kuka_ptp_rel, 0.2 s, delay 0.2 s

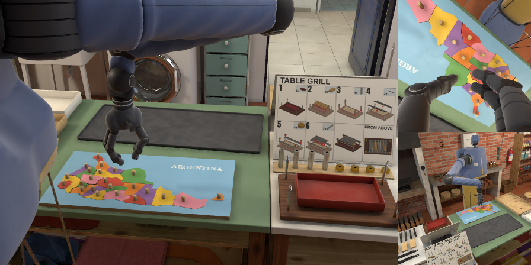R joints 79 52 -107 130 -72 -21 48, 496 -244 921, -1 4 -100, -46 89 3, 28, tips 0 -26 177, 15 24 178, -15 25 178. Torso joints 875. Base. Camera -636 -547 1670, 86 5 -50, 5 -100 -2

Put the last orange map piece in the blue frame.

PTP_REL {A1 4.57, A2 -1.30, A3 -2.54, A4 0.70, A5 0.65, A6 2.42, A7 1.92}
GRIP(40.1)
SET_thumb({thumb_x 0.0, thumb_y -2.4, thumb_z 0.0})
SET_index({index_x 0.0, index_y 2.5, index_z 0.0})
SET_middle({middle_x 0.0, middle_y 3.0, middle_z 0.0})
SET_torso({t1 -1.6})
